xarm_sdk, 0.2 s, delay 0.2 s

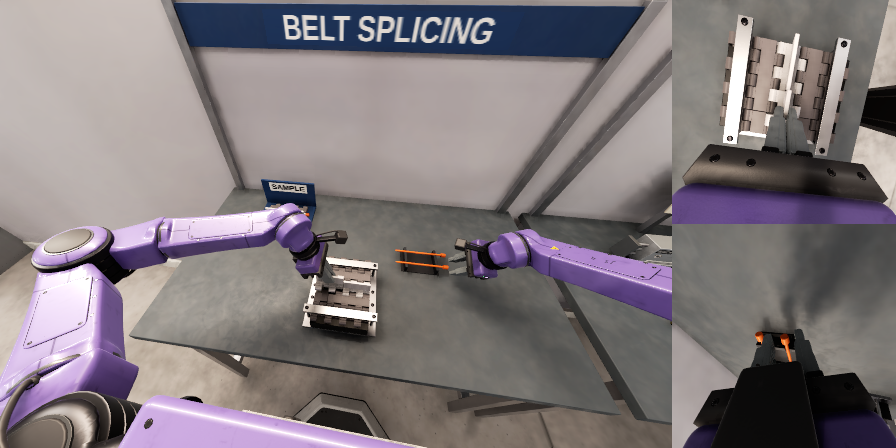R 552 -294 902, 32 26 -91, -94 -2 -34, 30. L 429 77 954, 0 -38 -92, -100 -1 0, 5. Base. Camera 129 12 1495, 67 10 -73, 15 -99 0
right.set_servo_cartesian([552.4, -294.1, 901.8, -159.7, 14.0, -84.0])
right.set_gripper_position(272)
left.set_servo_cartesian([429.2, 77.1, 953.9, 179.9, -22.6, -89.3])
left.set_gripper_position(46)
base.move(0.0, 0.0, 0.0)

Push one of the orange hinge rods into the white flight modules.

right.set_servo_cartesian([560.1, -287.9, 881.6, -159.7, 14.0, -84.0])
left.set_servo_cartesian([429.4, 76.6, 935.6, 179.9, -22.7, -89.3])
left.set_gripper_position(0)
base.move(-0.1, 0.0, 0.0)
